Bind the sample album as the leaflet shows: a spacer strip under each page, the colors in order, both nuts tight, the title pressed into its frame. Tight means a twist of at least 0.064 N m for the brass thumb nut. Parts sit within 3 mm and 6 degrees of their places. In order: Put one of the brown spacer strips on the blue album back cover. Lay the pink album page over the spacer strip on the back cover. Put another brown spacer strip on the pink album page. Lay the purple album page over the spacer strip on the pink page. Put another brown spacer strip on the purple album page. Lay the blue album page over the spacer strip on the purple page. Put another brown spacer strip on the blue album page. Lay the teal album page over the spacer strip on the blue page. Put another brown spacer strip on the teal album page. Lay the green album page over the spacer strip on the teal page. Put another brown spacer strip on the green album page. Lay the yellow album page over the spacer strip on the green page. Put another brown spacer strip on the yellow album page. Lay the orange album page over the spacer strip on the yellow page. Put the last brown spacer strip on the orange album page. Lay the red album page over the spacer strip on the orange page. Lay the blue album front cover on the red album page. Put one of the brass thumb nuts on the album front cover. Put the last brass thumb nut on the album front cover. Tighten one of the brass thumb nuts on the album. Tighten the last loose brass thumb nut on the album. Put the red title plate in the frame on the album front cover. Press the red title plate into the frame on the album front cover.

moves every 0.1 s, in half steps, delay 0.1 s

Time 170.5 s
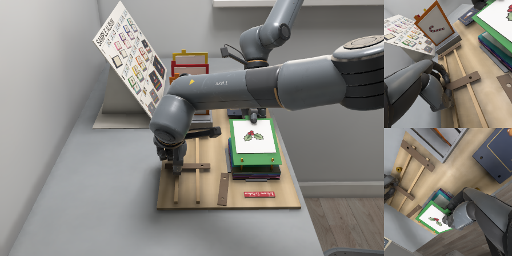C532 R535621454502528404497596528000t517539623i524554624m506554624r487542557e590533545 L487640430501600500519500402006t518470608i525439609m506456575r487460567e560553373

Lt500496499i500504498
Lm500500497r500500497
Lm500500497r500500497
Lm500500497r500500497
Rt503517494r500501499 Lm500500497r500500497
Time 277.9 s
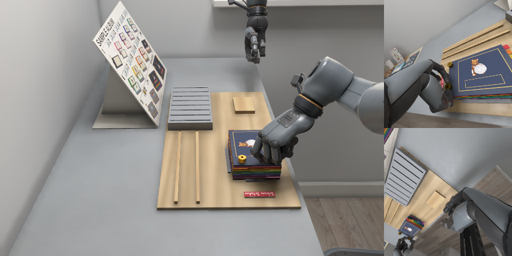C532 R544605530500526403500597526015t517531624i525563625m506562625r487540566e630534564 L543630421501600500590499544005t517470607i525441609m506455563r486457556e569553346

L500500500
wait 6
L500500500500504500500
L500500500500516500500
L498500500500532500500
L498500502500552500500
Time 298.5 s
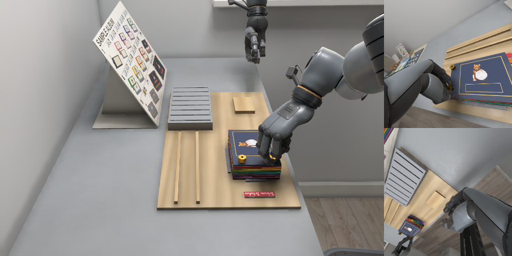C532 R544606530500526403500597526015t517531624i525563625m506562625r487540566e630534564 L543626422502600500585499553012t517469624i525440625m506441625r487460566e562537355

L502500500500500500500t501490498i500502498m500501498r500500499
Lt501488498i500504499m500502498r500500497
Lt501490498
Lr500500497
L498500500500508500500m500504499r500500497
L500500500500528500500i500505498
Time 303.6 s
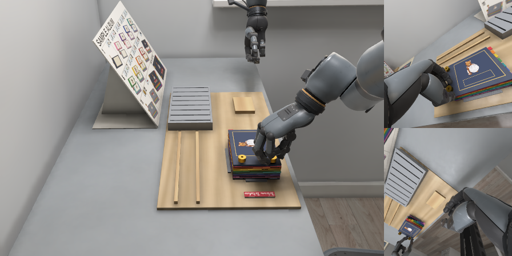C532 R544606530500526403501597526015t517531624i525563625m506562625r487540566e630534564 L543627423502600501595498532020t517472623i525435625m506435625r487459566e564534351

L502498500498476502500t500496500i499507499m500505500
L502500500i500502499m500505500
Lt500501500m500501499
Lt500497499i500503499m500502499
Lt501493498i500506499m500503498r500500497
Lt501490497i499507498m500505498
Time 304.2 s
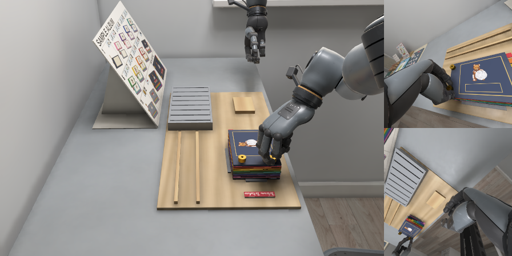C532 R544605530500526403500597526015t517531624i525563625m506562625r487540566e630534564 L543626423501600500585499553012t517468624i525440625m506440625r487459566e562538355

hold
L500500500500510500500i499507498m500506498r500500497
L500500500500528500500t501491498e506478484
L498498498500552500500r500500497
L500500500500576500500r500500497
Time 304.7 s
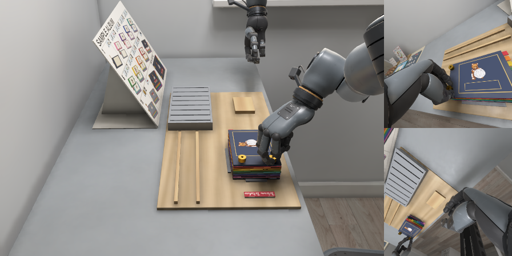C532 R544606530500526403500597526015t517531624i525563625m506562625r487540566e630534564 L543627423501600500589499545009t517467623i525441625m506441625r487459562e562536354

L500500500500590500500m500504498e534466441
L500500498500596500500t501489497r500499497
L500500498500598500500t500490497e539460448
L500500498502596500500
L498500498502596500500r500499499
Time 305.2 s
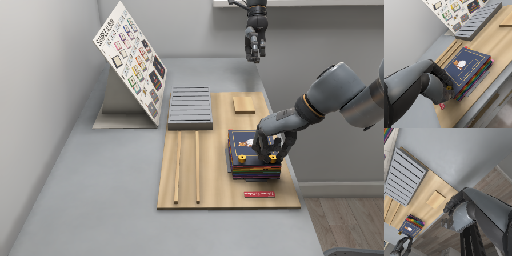C532 R544605530500526403500597526015t517531624i525563625m506562625r487540566e630534564 L543626423501600499594499466009t517468624i525442625m506442624r487459558e571526340

L498498498500598498500
L498498498500598498500
L498498500502596498500
L498498500502596500500e474476544
L496500500500596500500
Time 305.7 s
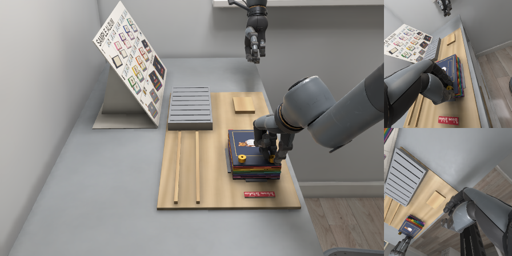C532 R544605530500526403500597526015t517531624i525563625m506562625r487540566e630534564 L543626423502600500532500405009t517468623i525442625m506442624r486458557e573518340

L498500500500598500500e467512545
L498498502500596500500e470538535
L498500500498596500500e467542545
L498500500498596500500
L498500502498596500500
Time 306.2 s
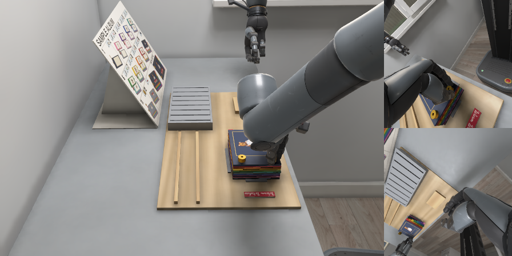C532 R544605530500526403500597526015t517531624i525563625m506562625r487540566e630534564 L543626422501600501445501416009t517467623i525442625m506442624r486458557e565522351

L498500502498596500500
L498500502498596500500
L500500502498596500500
L500500504498588500500t500494499i500503499m500502499
L500500504498568500500t500499500i500501500m500501500e492496560
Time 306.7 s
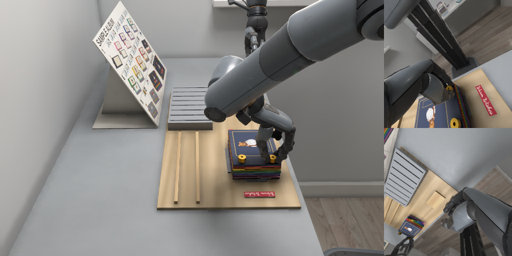C532 R544605530500526403500597526015t517531624i525563625m506562625r487540566e630534564 L543626422501600500400501491009t517467623i524442625m506442624r486458557e558525370

L502498502500534500500t500501500i500499500m500499500
L500500502500490500500t500501500i500498500m500498500
L500500502500450500500t500502500i500498500m500497500
L500500500500418500500t500502500i500497500m500497500
L500500500500400500500t500504499i501493499m500495500r500501503
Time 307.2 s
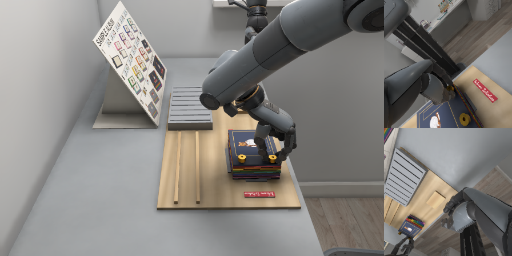C532 R544606530500526403500597526015t517531624i525563625m506562625r487540566e630534564 L543626422501600500400501504014t517470624i525439625m506440624r486458557e557525374

L500500500502394500500t500502500i501494499r500502506e525490414
L502498500502394500500i500497500r500502507
L502500500502394500500r500501506
L502500500502394500500i500501500r500500504
L500498500502392500500
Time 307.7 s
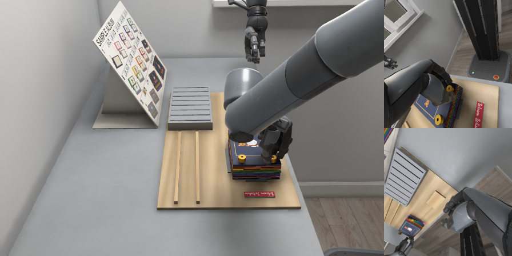C532 R544605530500526403500597526015t517531624i525563625m506562625r487540566e630534564 L543626423502600499439501421022t517473624i525434625m506435625r487460564e564523352

L500498500502392500500
L500498500502394500500r500500501
L500498502500394502500
L500498502500394502500
L500498504502394502500e503510494
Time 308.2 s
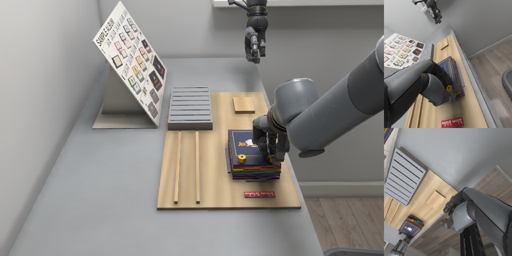C532 R544605530500526403500597526015t517531624i525563625m506562625r487540566e630534564 L543626423502600500533499406021t517473624i525434625m506435625r487460566e572517340

L502500502500394502500e502554482
L504502496498394500500
L502502496498394500500t500499500
L500502502498394502500
L500500502498394502500e455544566
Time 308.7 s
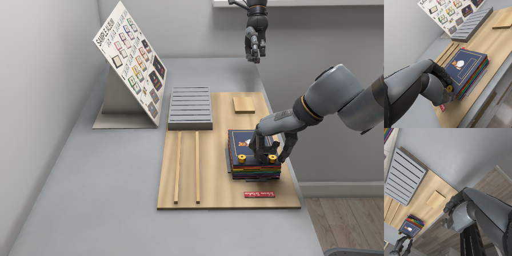C532 R544605530500526403500597526015t517531624i525563625m506562625r487540566e630534564 L543626422502600501597498476022t517473624i525434625m506435625r487460567e570527341

L502498502498404502500t500494500i500505500m500505500
L502498502498424502500
L504500500498450500500t500494500i500505500m500505500e484524537
L500500500498476500500t500499500i500505500m500505500
Li500503500m500505500
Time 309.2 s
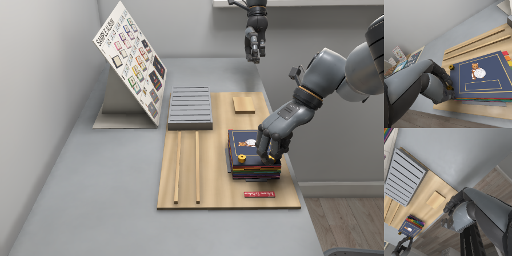C532 R544605530500526403500597526015t517531624i525563625m506562625r487540566e630534564 L543626423502600500586498551013t517468624i525439625m506439625r487460567e562536355

Lt500495499i500501500m500501500
Lt501490497i500501499m500501499r500500499
Lt502487496i500503498m500502498r500500497
Lt502490497i500503499m500502498
Li500504499m500503498r500500497
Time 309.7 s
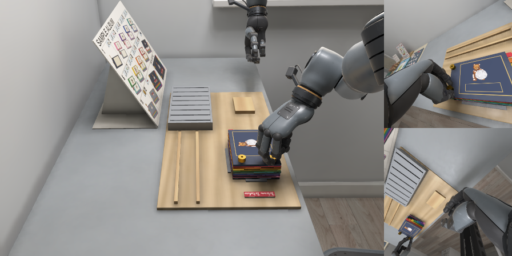C532 R544605530500526403500597526015t517531624i525563625m506562625r487540566e629534564 L543626423502600500585499553010t516467624i525439625m506441625r487460566e562537356

Lt501492498r500500497
L500500500500516500500t501491498
L500500500500538500500r500500497
L500500500502562500500r500500497e518470460
L500500500502582500500
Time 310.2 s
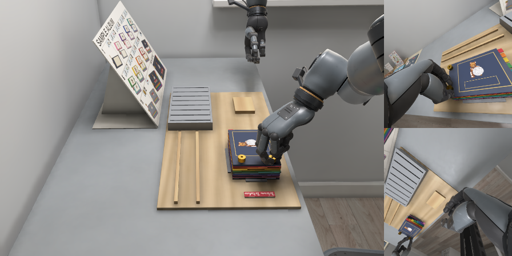C532 R544605530500526403500597526015t517531624i525563625m506562625r487540566e629534564 L543627423502600500593499536010t516466624i525440625m506440624r487460561e563535353

L498500500500594502500t501492498r500499497e534458441
L500500500500596500500t502491497
L500500500500596500500t502489497i500505499m500504499
L498500500502596500500i500505498r500499499e534466461
L498498500502598498500
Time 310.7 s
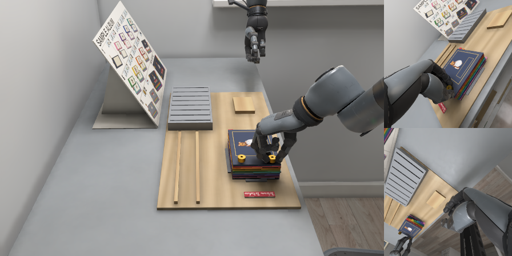C532 R544605530500526403500597526015t517531624i525563625m506562625r487540566e630534564 L543627423501600499588499452010t517467624i525440625m506441624r487459557e572526339

L500498500500598498500r500499499
L500500502500596498500
L498498502502596498500
L500498502502596498500
L500500502500596500500e467498549
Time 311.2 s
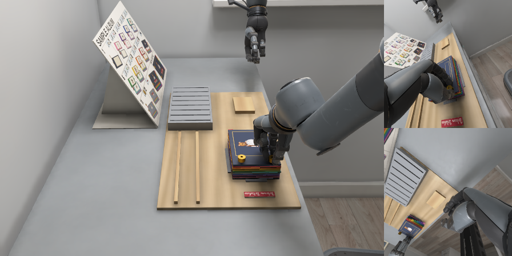C532 R544605530500526403500597526015t517531624i525563625m506562625r487540566e630534564 L543626422501600500517500401009t517467624i525440624m506441624r486457556e572517340

L500500504500596500500e468522543
L500500502498596498500e468536543
L500500502498596498500e467540549
L500500502498596498500
L502500502498596498500t500489496
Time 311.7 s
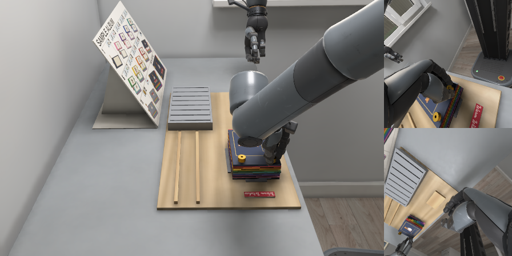C532 R544605530500526403501597526015t517531624i525563625m506562625r487540566e630534564 L543626422501600500433501425009t517466624i525440624m506441624r486457556e564522352

L502500502498596500500
L502500502500594500500
L502500502498594500500t500491497i500504499
L502498502498580500500t500496499i500502499m500501499e489494567
L502498502498558500500t501500500i500499500m500499500
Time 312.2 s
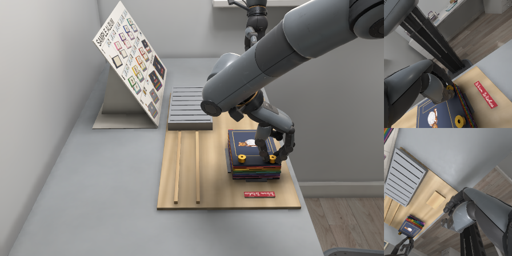C532 R544606530500526403501597526015t517531624i525563625m506562625r487540566e630534564 L543627422501600500400501504010t517467623i525440624m506441624r486457556e557526371

L502500502500516500500t500501500
L502500500500472500500t500501500i500498500m500498500
L502500498500434500500t500502500i500498500m500497500
L500500500500408500500t500503500i500496500m500496500
L500500500500396500500t500503500i500498500e520494420
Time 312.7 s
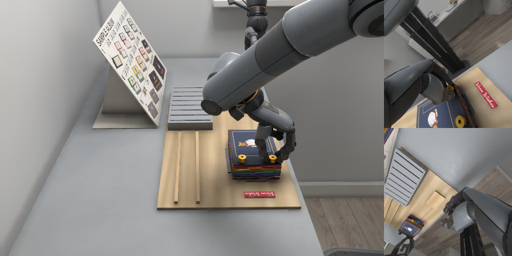C532 R544606530500526403500597526015t517531624i525563625m506562625r487540566e630534564 L543627422501600499401501488015t517470624i525437624m506438624r486457556e557525372

L500498500502394500500t500503500m500497500r500501502
L502498500502394500500t500501500r500501505
L502498500502394500500i500499500r500503506
L500500500502394500500r500502506
L500498500502392500500r500501505
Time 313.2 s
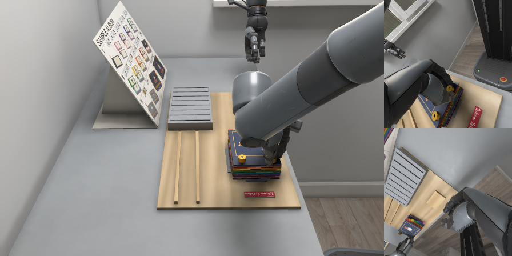C532 R544605530500526403500597526015t517531624i525563625m506562625r487540566e630534564 L543626422502600499455500411021t517472624i525435624m506435624r487460561e565523350

L500498500502392500500r500500504
L500498502502394500500
L500498502502392502500
L500498502502392502500e504488498
L500500502500394502500r500500501e499522494
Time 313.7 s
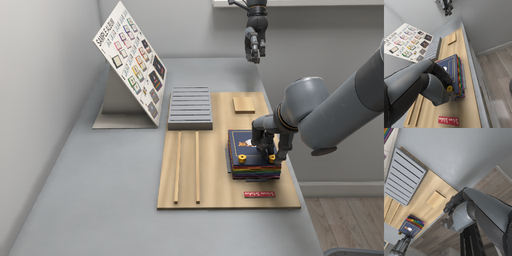C532 R544605530500526403500597526015t517531624i525563625m506562625r487540566e630534564 L543626423502600501550500414021t517472624i525434624m506435624r487460566e573517340

L502502498498394500500e495558491
L502502496498392500500
L502502498500394502500
L502500502498394502500e456544562
L502500502498394500500t500497499m500501500
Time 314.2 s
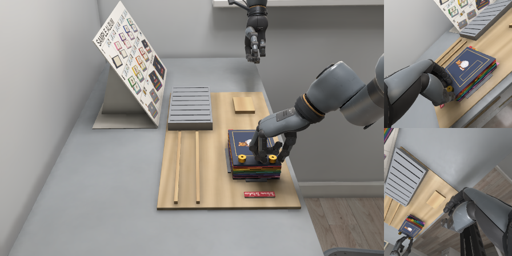C532 R544605530500526403500597526015t517531624i525563625m506562625r487540566e630534564 L543627423502600501600498494021t517472624i525434624m506435624r487460567e569528342

L502500502498412500500t500494500i500504500m500505500e465536565
L502500500498434502500
L502498498498460502500m500505500
Lt500501500i500504500m500505500
Lm500501500
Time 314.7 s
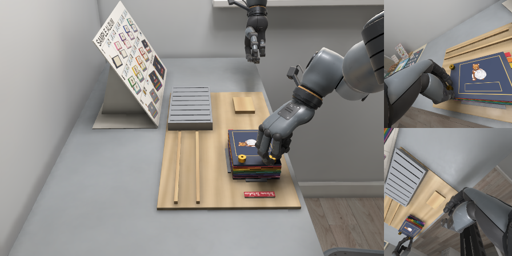C532 R544605530500526403500597526015t517531624i525563625m506562625r487540566e630534564 L543626423501600500585499553013t517468624i525438624m506439625r487460567e562536355

Li500504500
Lt500493499i500499500m500501499
Lt501490498i500502499m500504498r500500498
Lt501493498i500500499m500503499r500500497
Lt501493498i500503499m500504499
L498500500500516500500t501490497i500505498m500506498r500500497
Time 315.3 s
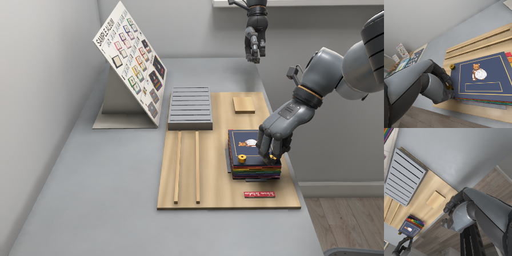C532 R544605530500526403500597526015t517531624i525563625m506562625r487540566e630534564 L543627423501600500585499553011t517467624i525439624m506440625r487460565e562537356

L498500500500536500500t501486496i499507498m500507497r500500497
L498498500500562500500e516468461
L500500500500582500500t501484495r500500497
L500500500500592500500t502483495i499507498m500507497r500500497e534460441
L500500500502596500500t502481493i499508497m500508496
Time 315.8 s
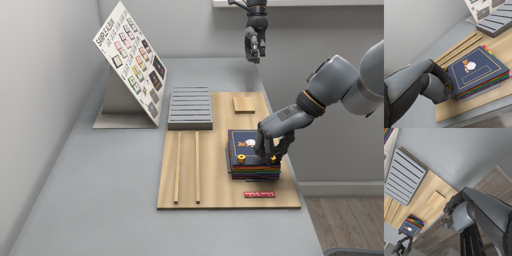C532 R544605530500526403500597526015t517531624i525563625m506562625r487540566e629534564 L543627423501600499600499504009t517466623i525440624m506441624r487460561e565531348

L500500500502596500500m500509496r500499498e539462448
L500498500500596500500r500499498
L500498502500594498500
L500498502500594498500
L500498502502596498500r500499499
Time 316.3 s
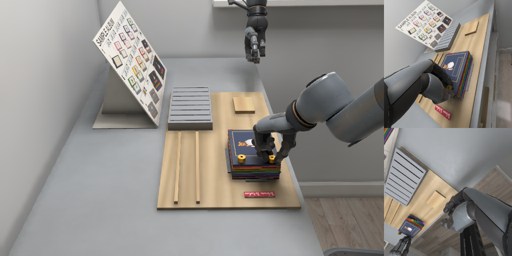C532 R544605530500526403500597526015t517531624i525563625m506562625r487540566e630534564 L543627422501600500566499425008t517466623i525440624m506442624r487459557e574522337

L500498502502596498500
L500498502500596500500
L500498502500596500500e467494551
L500498504500594498500e468520543
L500500502498594498500e468534543
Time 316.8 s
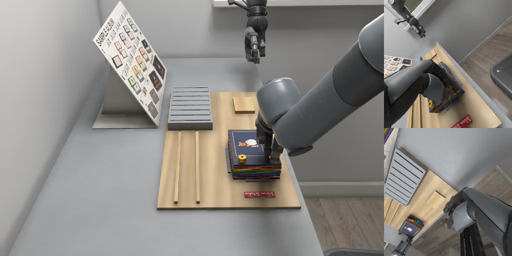C532 R544606530500526403501597526015t517531624i525563625m506562625r487540566e630534564 L543627422501600501482501402008t517466623i525440624m506442624r487458557e569516345

L500500502498596500500
L500500502498596500500
L502500504498594498500e469526567
L502500502498594498500
L502500502500594500500
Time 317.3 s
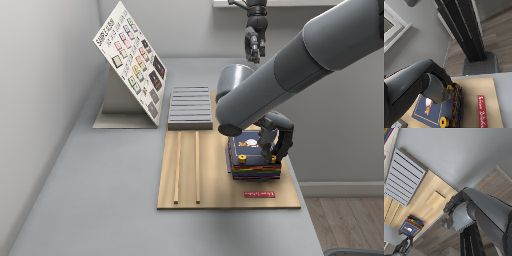C532 R544605530500526403501597526015t517531624i525563625m506562625r487540566e630534564 L543627422501600500412501452008t517466623i525440624m506442624r487458557e561524360

L502500502500592500500t502484495i499507498m500507497r500499500
L502498502498578500500t501493498i500503499m500503499
L502498500498558500500t500501500i500499500m500499500r500501500
L502500500500516502500i500499500r500501500
L502500500500472502500t500501500i500498500m500498500
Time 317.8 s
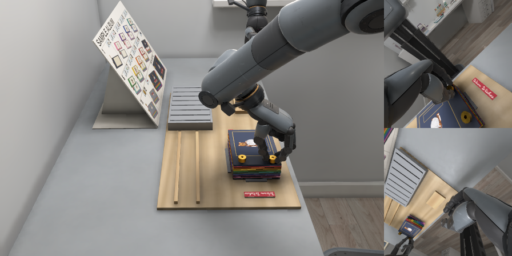C532 R544606530500526403501597526015t517531624i525563625m506562625r487540566e630534564 L543627422502600500402502519011t517468624i525439624m506441625r487458557e557526376

L502500500500434500500t500501500i500498500m500497500
L500500500502408500500t500503500i500496500m500496500
L500500498502398500500t500503499i500497500e520492422
L502500498502394500500i500499500m500497500r500500501
L502498500502394500500t500501500m500498500r500501505
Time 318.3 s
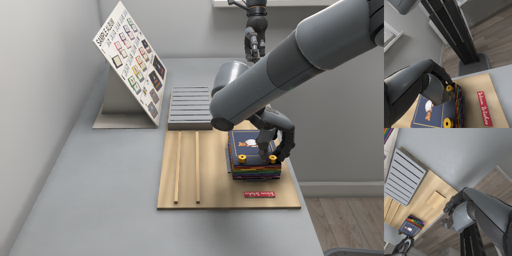C532 R544605530500526403500597526015t517531624i525563625m506562625r487540566e629534564 L543627422501600499414501450019t517471623i525435624m506437624r487458557e560525363

L500498500502392500500i500500501m500498500r500500506
L500498500502394500500r500500506
L500498500502394500500i500499500r500501505
L500498502502394500500r500501504
L500498502502394500500
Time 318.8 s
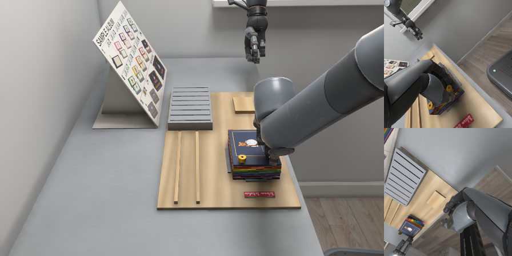C532 R544605530500526403500597526015t517531624i525563625m506562625r487540566e629534564 L543627422502600499494500400020t517472624i525435625m506435624r487460564e570521343

L500498502502392500500
L500498502502394502500r500500501e502484504
L500500502500394502500e499520494
L500502500500394502500e495558489
L502502496498394500500
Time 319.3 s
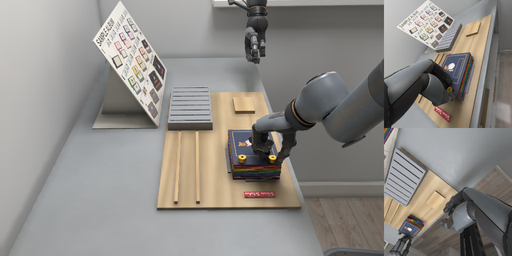C532 R544606530500526403500597526015t517531624i525563625m506562625r487540566e630534564 L543626423502600501580499440021t517472624i525435624m506435625r487460567e572518340

L502500498498394500500
L502500500498394502500e455540564
L502500502498396502500t500498500i500501500m500502500
L502498502498412500500t500495500i500504500m500505500e468534561
L502500500498434500500t500495500
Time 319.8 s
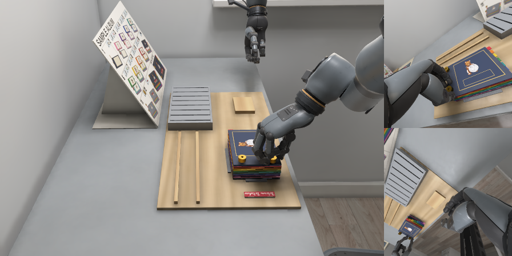C532 R544606530500526403500597526015t517531624i525563625m506562625r487540566e630534564 L543627423502600501595498531019t517471624i525435624m506435625r487460567e564532350

L500500498498462502500t500495500i500504500m500505500
Lt500501500i500504500m500505500
L500498500498496500500t500501500i500504500m500500499
Lt500497499i500501500m500501499
L502500500500500500500t501488497i500502499m500504498r500500498
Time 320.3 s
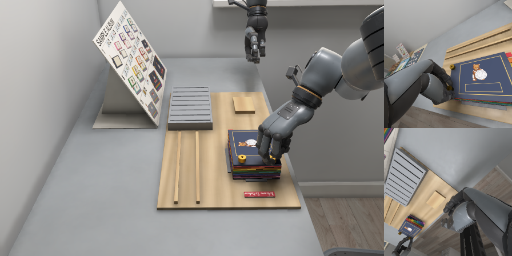C532 R544605530500526403500597526015t517531624i525563625m506562625r487540566e630534564 L543627423501600500585499553013t517469624i525440625m506440625r487460567e561536357

Lt501484495i500505497m500507497r500500497
L500500500500502500500t501486496i499506498
L498500498500516500500m500507497r500500497
L498498498500534500500r500500497
L498500498500558500500t501486496i499506498e516472463
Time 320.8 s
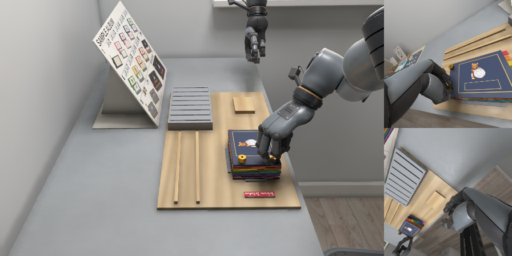C532 R544606530500526403500597526015t517531624i525563625m506562625r487540566e630534564 L543627423502600500589499546009t517466623i525440624m506441624r487460563e562535356

L500500500500580500500t501484495i499507497m500508497r500500497
L500500500500592500500t502482494i499508497m500509496r500500497e534464439
L500500498502596500500e540462442
L500498498502596500500r500499498
L500500500500594500500r500499498e539480450
